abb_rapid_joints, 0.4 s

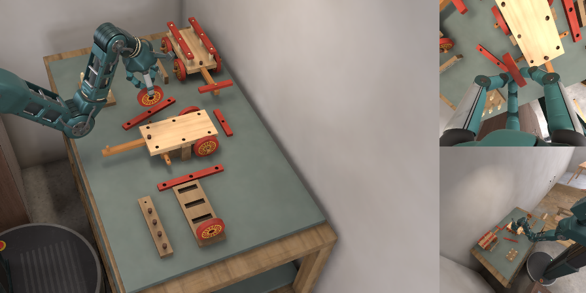R joints -11 33 125 11 -111 165, 517 94 1009, 17 -4 -98, -84 -52 -12, 9, tips 0 -7 151, 20 11 153, -7 4 150. Torso joints 632. Base. Camera 235 -985 2040, 29 58 -76, 92 -37 7
MoveAbsJ [-10.9,32.7,125.2,10.8,-110.8,165.2], vmax, fine, tool0;
g_MoveTo 8.8;
Set_thumb [0.0,-6.8,151.0];
Set_index [19.9,11.5,153.3];
Set_middle [-7.2,4.1,149.7];
Set_torso [631.7];
Set_base [0.0,0.0,0.0];

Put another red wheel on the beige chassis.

MoveAbsJ [-13.5,25.9,113.3,8.4,-100.1,164.9], vmax, fine, tool0;
g_MoveTo 0.2;
Set_thumb [0.0,1.0,147.1];
Set_index [3.6,1.9,145.6];
Set_middle [1.1,-0.6,144.7];
Set_base [-0.2,0.0,0.0];
